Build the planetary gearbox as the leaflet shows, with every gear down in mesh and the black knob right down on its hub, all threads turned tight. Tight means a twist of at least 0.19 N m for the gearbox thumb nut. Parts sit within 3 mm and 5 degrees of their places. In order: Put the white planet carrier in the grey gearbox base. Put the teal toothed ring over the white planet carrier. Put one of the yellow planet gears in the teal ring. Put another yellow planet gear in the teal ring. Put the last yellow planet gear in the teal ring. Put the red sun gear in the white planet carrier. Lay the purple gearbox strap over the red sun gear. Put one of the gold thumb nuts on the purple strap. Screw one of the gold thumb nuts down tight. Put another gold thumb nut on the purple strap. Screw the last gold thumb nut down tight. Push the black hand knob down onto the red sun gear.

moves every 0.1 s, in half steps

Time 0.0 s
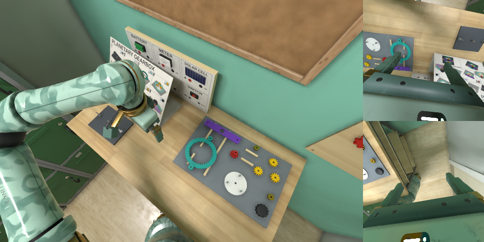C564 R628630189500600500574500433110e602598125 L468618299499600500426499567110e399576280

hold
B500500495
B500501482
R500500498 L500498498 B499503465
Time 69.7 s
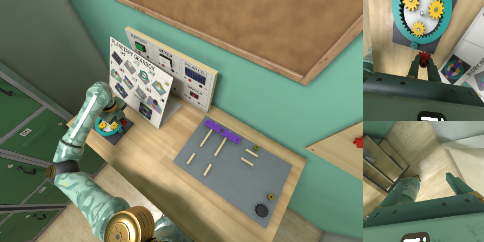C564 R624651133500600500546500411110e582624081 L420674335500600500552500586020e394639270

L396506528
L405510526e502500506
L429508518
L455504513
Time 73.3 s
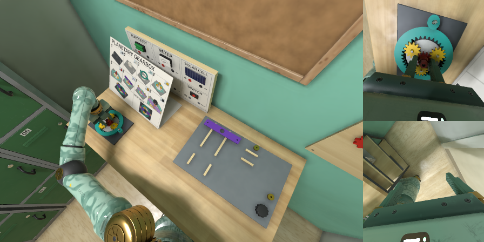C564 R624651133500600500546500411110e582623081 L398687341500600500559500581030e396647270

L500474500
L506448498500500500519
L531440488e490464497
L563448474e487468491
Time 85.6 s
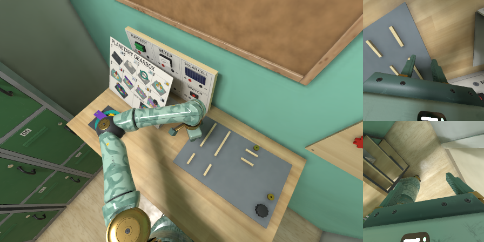C564 R624651133500600500546500411110e582624081 L504677315499600500471500596040e436628305

L613502481502472498500
L615502483500472498500e611506517
L613504483500474498500
L613504483502474500500
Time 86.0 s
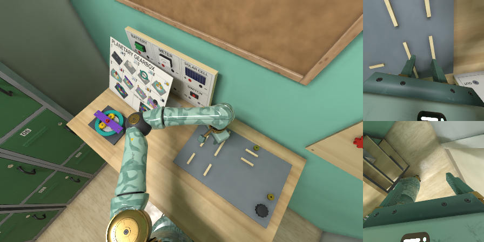C564 R624651133500600500546500411110e582624081 L531678310500600499451500587040e459630309

L613504483502472500500
L613502483502472498500
L613502483502472498500
L611502483502472498500
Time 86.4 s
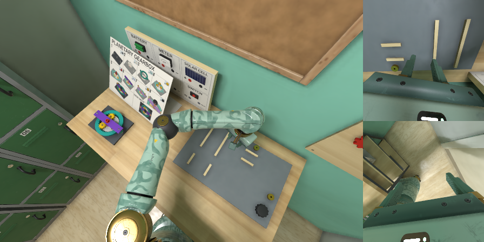C564 R624651133500600500546500411110e582624081 L552679307499600499436500577040e484631306

L613502483502472498500
L607510485502474498500
L593524488502478498500
L566536492502484498500
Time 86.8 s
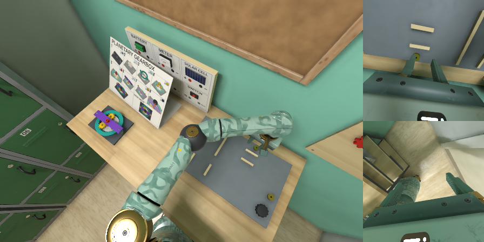C564 R624652133500600500546500411110e582624081 L578681303499600499421500561040e506631294

L532538498
L506528504
hold
L498502502502500498500
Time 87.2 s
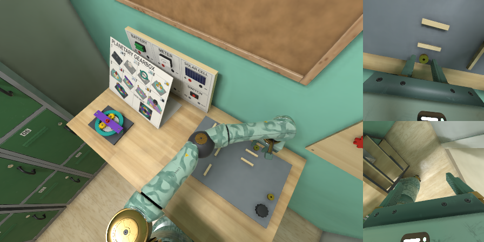C564 R624651133500600500546500411110e582624081 L582687303500600499419500559040e511634291

hold
hold
L498506502
L498516502
